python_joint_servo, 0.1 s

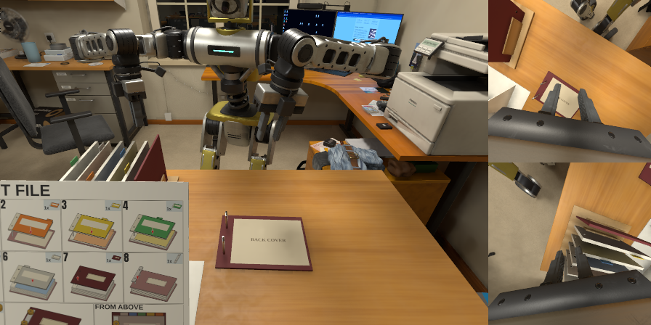R joints 92 43 -80 111 -88 97 -74, 420 -150 1009, 8 3 -100, 62 78 7, 22. L joints 97 61 -84 106 -75 91 -98, 422 240 1028, 0 -22 -98, -58 80 -18, 34. Torso joints 402. Base. Camera 995 362 1327, -80 -26 -55, -31 95 1
right.servo_j([1.600, 0.756, -1.399, 1.936, -1.543, 1.685, -1.291])
right.gripper.move(0.022)
left.servo_j([1.687, 1.067, -1.465, 1.847, -1.304, 1.596, -1.715])
left.gripper.move(0.034)
torso.move(0.402)
base.move(0.000, 0.000, 0.000)

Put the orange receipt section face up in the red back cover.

right.servo_j([1.610, 0.740, -1.390, 1.874, -1.569, 1.670, -1.024])
left.servo_j([1.689, 1.096, -1.481, 1.789, -1.227, 1.533, -1.512])
